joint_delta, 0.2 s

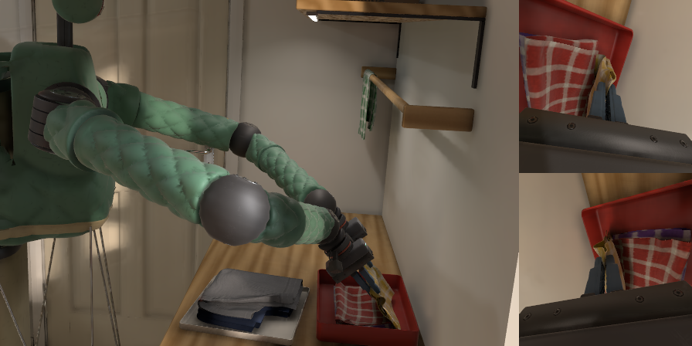R joints 80 57 -103 113 31 -66 1, 809 -327 911, 64 -17 -75, -72 20 -66, 5. L joints 75 16 -95 93 34 -66 -14, 853 -164 911, 64 -18 -75, 72 -20 66, 4. Torso joints 753. Base. Camera 250 -1641 1529, 19 95 -23, 98 -18 5

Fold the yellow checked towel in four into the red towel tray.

R494501499504525499493501 L494502499505524491492503 B500500500
